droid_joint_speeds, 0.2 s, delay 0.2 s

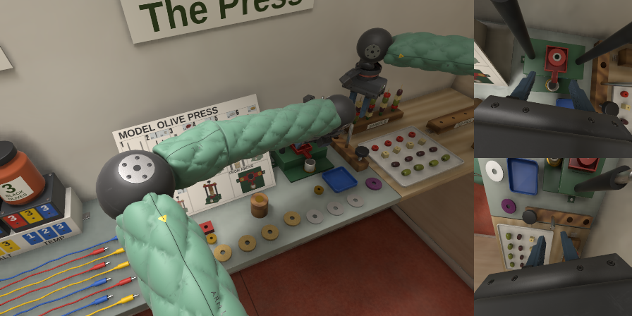R joints 118 48 -110 95 -72 90 -68, 818 -314 182, 0 0 -100, 93 36 0, 30. L joints 111 16 -104 100 77 -73 -99, 807 -140 125, 50 -6 -86, -11 -99 0, 66. Torso joints 562. Base. Camera 238 300 725, 69 -24 -69, -38 -92 -6

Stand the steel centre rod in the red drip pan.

[-0.01, -0.02, -0.02, -0.01, -0.02, -0.01, -0.01, 0.73, -0.11, 0.42, 0.02, 0.62, -0.02, 0.40, -0.81, 0.40, 0.006, 0.000, 0.000, 0.00]
